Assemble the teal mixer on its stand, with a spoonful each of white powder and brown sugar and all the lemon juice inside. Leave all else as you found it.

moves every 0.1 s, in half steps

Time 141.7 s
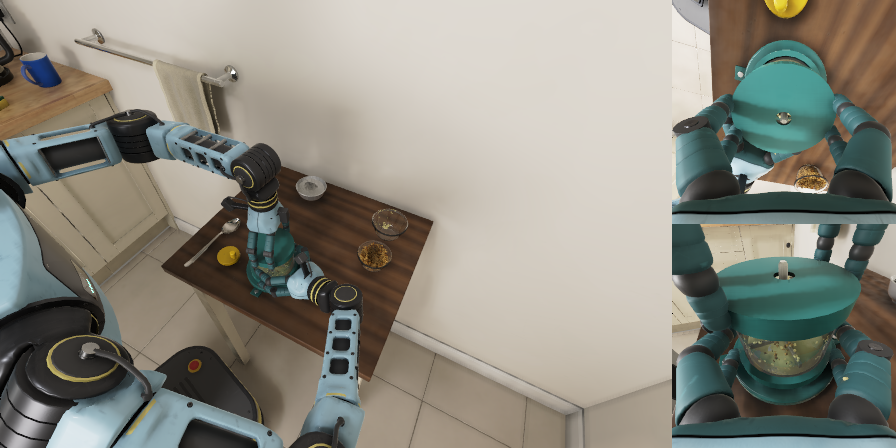C549 R473661354429530563566500575089t518449631i519554632m481558631r481443632e497617249 L470645358501600498520501598094t520554631i519444631m481446632r481554632e401598392

L496514501i507568484m507563485r508438485
L496514501497500500500i507568484m508563485r508438485
Li507568484m508563485r508438485
L497514502i507568484m508563485r508438485
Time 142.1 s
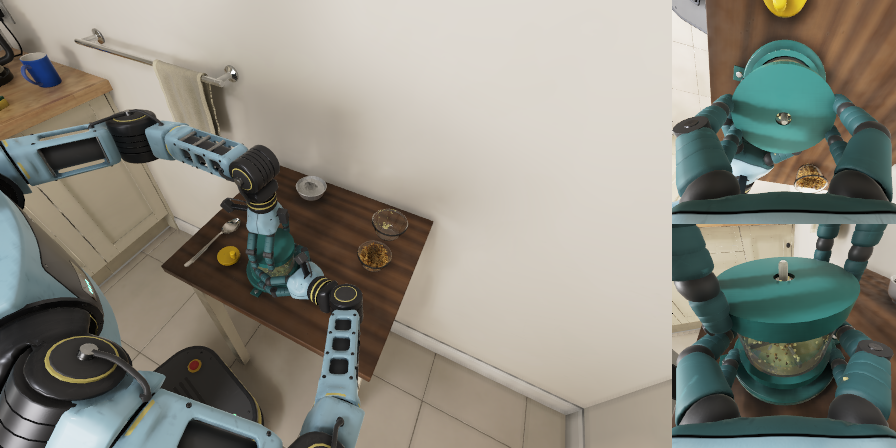C549 R473661354429530563566500575089t518449631i519554632m481558631r481443632e497617250 L470646358501600500520500598094t520554631i519444631m481446632r481554632e401598392

Lt499457495i500567485m500565484r500436484
hold
hold
L496510501
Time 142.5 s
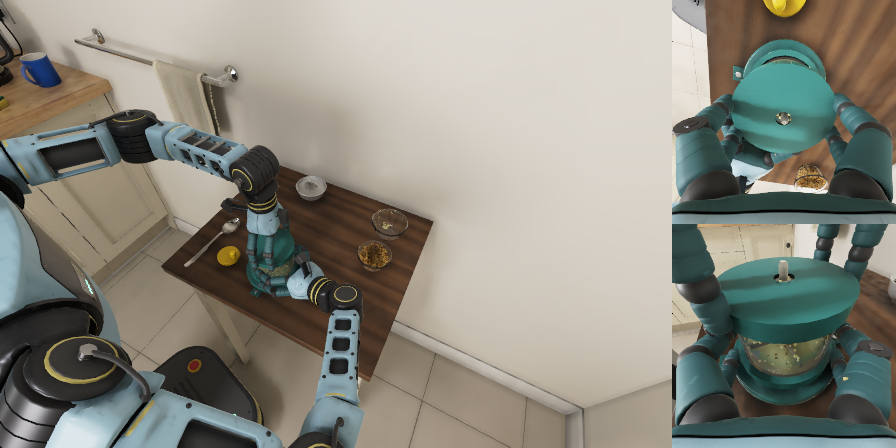C549 R473661354429530563566500575089t518449631i519554632m481558631r481443632e498617250 L470646358501600500521500598094t521554631i519444631m481446632r481554632e401598392

L496508501
L497504502
L497500502
L497496502
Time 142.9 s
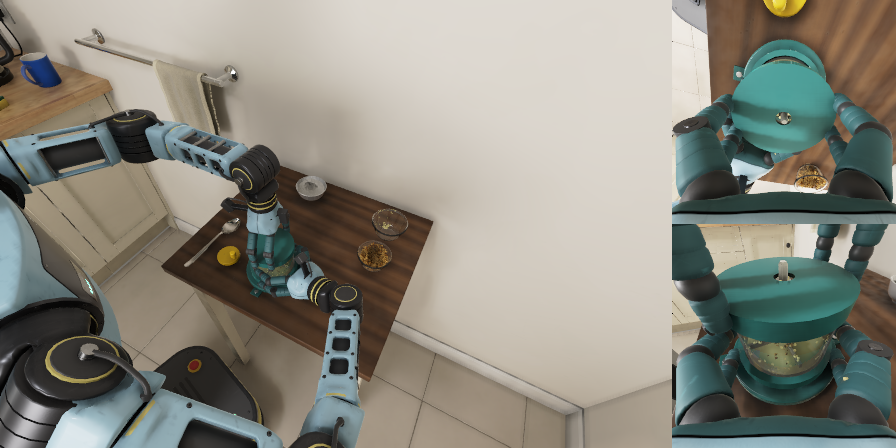C549 R473661354429530563566500575089t518449631i519554632m481558631r481443632e497617250 L470645358501600499521500598094t521554631i519444631m481446632r481554632e401597392

hold
Rt500543494m500433486r500564486 L497500502
L496504501
L496508501
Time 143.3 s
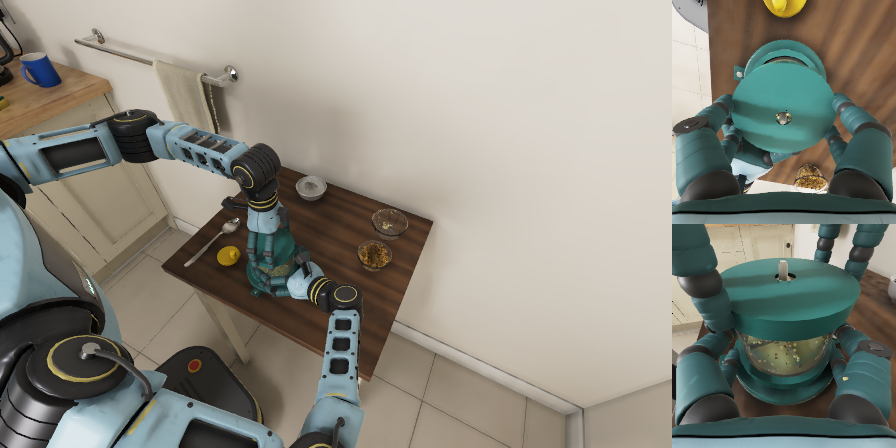C549 R473661354429530563566500575089t518449631i519554632m481558631r481443632e497617249 L470646358501600498520502598094t521554631i519444631m481446632r481554632e401598392

L496510501
L497508500
L497504500
hold
